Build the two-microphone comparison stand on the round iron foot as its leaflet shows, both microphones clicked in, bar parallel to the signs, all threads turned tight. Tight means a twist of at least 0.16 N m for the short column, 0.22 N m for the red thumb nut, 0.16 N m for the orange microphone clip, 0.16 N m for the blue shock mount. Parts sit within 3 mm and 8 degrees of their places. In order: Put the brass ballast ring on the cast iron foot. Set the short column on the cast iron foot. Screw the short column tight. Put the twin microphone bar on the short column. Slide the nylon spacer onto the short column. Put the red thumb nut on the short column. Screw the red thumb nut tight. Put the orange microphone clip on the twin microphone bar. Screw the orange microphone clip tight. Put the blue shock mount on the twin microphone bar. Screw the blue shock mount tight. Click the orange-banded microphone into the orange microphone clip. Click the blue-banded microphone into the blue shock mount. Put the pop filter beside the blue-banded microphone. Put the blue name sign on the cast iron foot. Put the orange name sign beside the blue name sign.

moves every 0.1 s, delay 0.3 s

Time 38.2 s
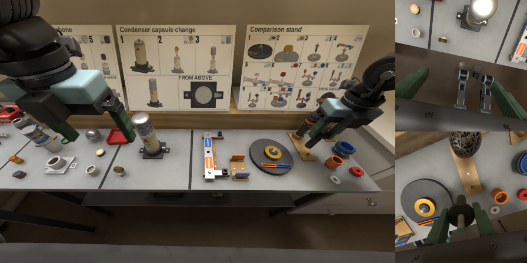C548 R594585319500600500600500499041e634530255 L450554293501600499600499498110e378512270 E501549

R474507499500486500500
R489503500
R498500500
hold
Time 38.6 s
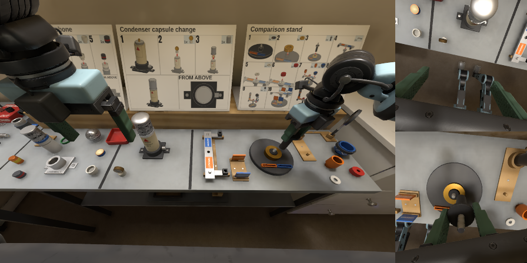C548 R574587318501600500593499536041e627529265 L451554293501600499600499498110e378512269 E501549

hold
R500502500
R500504501
R500506501
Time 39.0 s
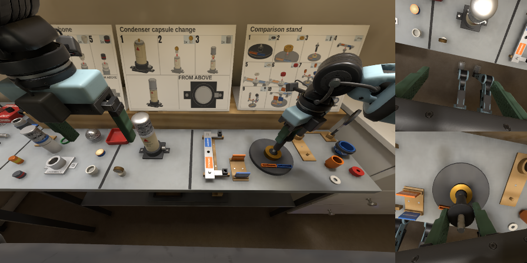C548 R572587318500600500592500538041e627529265 L450554293501600500600499498110e378512270 E501549

R500507500
R500508500
R500509500
hold
